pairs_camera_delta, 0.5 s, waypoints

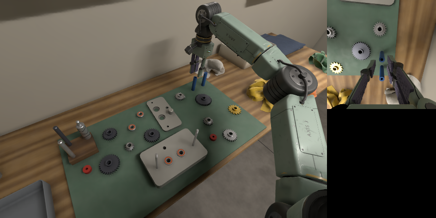R 160 -181 762, -1 67 75, -54 -63 56, 30. Base. Camera 1421, 1 -66 -75

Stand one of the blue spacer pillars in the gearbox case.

position x=-1 y=+23 z=+26 rotation rx=+0.2 ry=+0.1 rz=+0.0 | base forward=+0 left=+0 turn_left=+0.0
